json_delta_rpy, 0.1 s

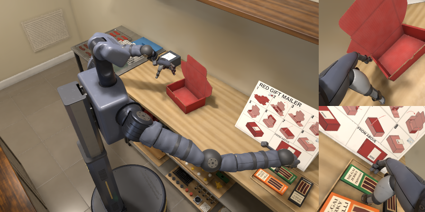R 647 -568 854, -1 1 -100, 99 15 0, 68, tips 15 5 124, 24 88 126, 6 89 125, -10 40 66, -21 39 60. L 495 263 953, 0 0 -100, -97 23 0, 96, tips 15 12 123, 23 -104 125, 6 -107 125, -10 -40 66, -22 -39 60. Base. Camera -174 -882 1975, 34 63 -70, 86 -51 -5

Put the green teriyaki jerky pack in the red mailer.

{"right": {"position": {"x": -0.1, "y": 0.0, "z": -10.0}, "grip": 0.67, "thumb": {"thumb_x": -0.1, "thumb_y": 3.3, "thumb_z": -0.1}, "index": {"index_x": 0.0, "index_y": -1.8, "index_z": 0.0}, "middle": {"middle_x": 0.0, "middle_y": -2.8, "middle_z": 0.0}}}
